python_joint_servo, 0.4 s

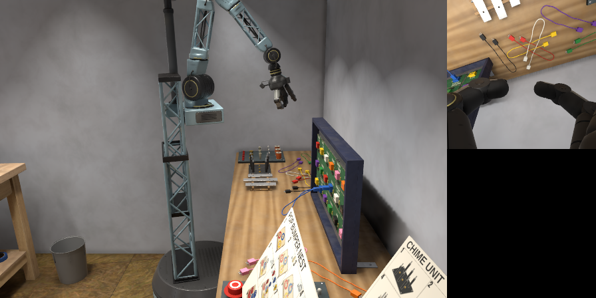R joints 43 6 28 138 -10 24 -60, 499 -135 417, 20 -8 -98, 59 81 6, 34, tips 0 -30 158, 30 125 157, 0 28 161, -30 125 157. Torso joints 749. Base. Camera -142 -1966 753, 16 95 -28, 98 -18 -5
arm.servo_j([0.748, 0.106, 0.484, 2.410, -0.180, 0.425, -1.048])
arm.gripper.move(0.034)
arm.move_thumb(0.000, -0.030, 0.158)
arm.move_index(0.030, 0.125, 0.157)
arm.move_middle(0.000, 0.028, 0.161)
arm.move_ring(-0.030, 0.125, 0.157)
torso.move(0.749)
base.move(0.000, 0.000, 0.000)

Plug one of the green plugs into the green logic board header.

arm.servo_j([0.544, 0.251, 0.424, 2.401, -0.605, 0.324, -0.440])
arm.gripper.move(0.035)
arm.move_index(0.030, 0.124, 0.157)
base.move(0.000, 0.000, -0.001)
